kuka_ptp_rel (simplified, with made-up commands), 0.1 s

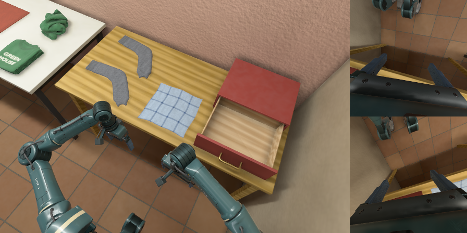R joints 115 5 -89 80 -66 97 -102, 413 51 1008, 0 0 -100, 0 100 0, 110. L joints 78 73 -58 105 104 -104 39, 403 343 931, -2 -24 -97, -7 97 -23, 110. Torso joints 265. Base. Camera 211 -22 1801, 44 25 -86, 58 -82 6

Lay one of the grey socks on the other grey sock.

R: PTP_REL {A1 -0.16, A2 0.03, A3 -0.11, A4 0.17, A5 -0.12, A6 -0.19, A7 0.06}
L: PTP_REL {A1 2.88, A2 -1.45, A3 -2.59, A4 -0.86, A5 -0.28, A6 -0.48, A7 0.12}
SET_torso({t1 1.8})
